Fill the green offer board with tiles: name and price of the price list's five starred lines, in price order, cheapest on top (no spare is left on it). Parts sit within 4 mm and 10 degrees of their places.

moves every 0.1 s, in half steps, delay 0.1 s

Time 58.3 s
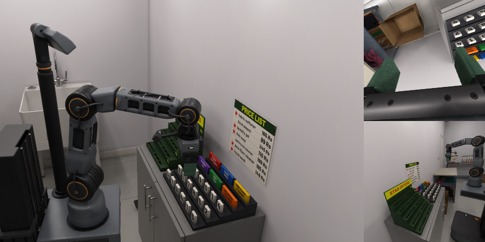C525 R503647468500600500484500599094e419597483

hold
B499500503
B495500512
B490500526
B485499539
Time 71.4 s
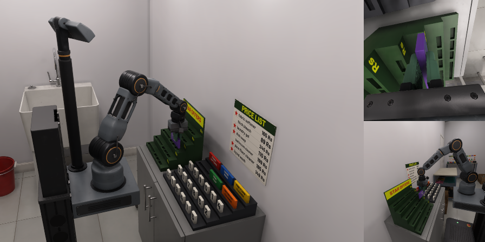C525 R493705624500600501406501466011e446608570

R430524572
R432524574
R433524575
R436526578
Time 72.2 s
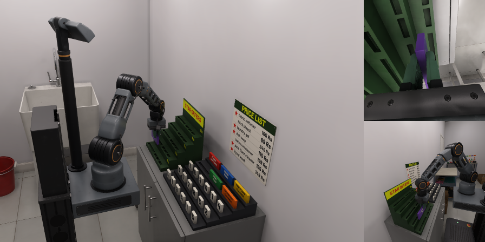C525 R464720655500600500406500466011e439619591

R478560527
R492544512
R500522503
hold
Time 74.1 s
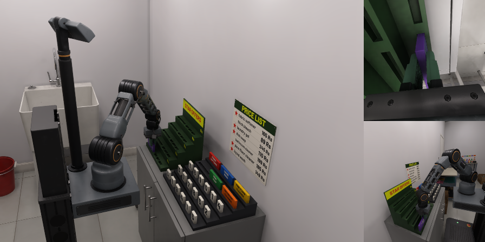C525 R461734658500600501406500466011e440627599

R500512500
R500508500
R500504500
hold
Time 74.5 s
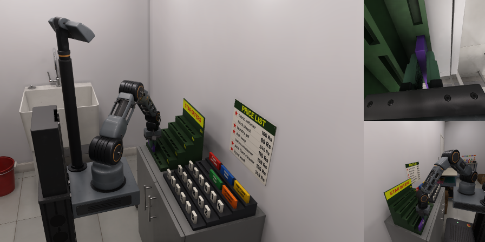C525 R461736658500600501406500466011e440627599

hold
R500500500498500501514
hold
hold
hold
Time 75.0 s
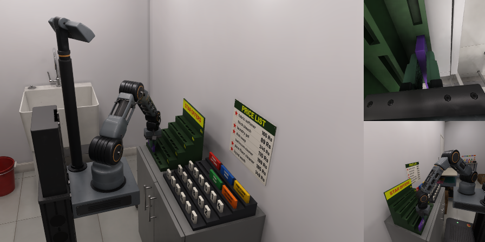C525 R461736658499600501406500466019e440628599

hold
hold
R502490499
R502472499
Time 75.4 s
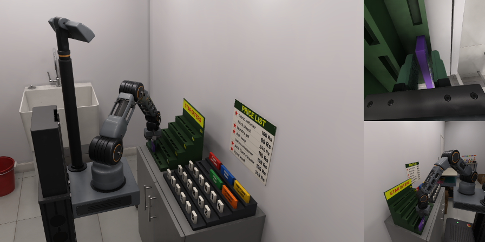C525 R461736658499600500406500466025e440627599

R507458483
R520452459
R531456433
R539468415
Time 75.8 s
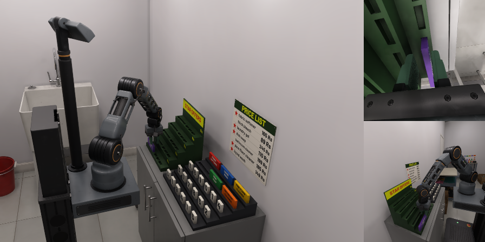C525 R466725648500600501406500466025e440619591

R544480408
R544486405
R544490405
R546494404
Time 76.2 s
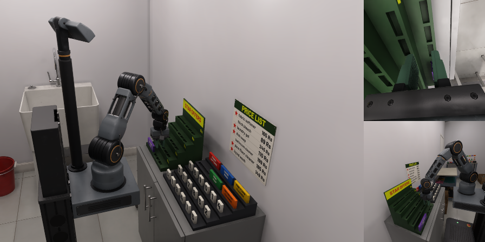C525 R476722627499600501406500466025e443611579

R546496404
R546496404
R544496405
R544496405
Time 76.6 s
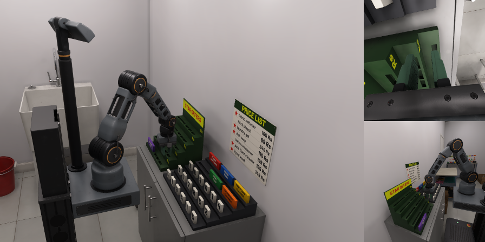C525 R485721608499600501406500466025e446607568

R547496405
R547496405
R546496404
R546496404
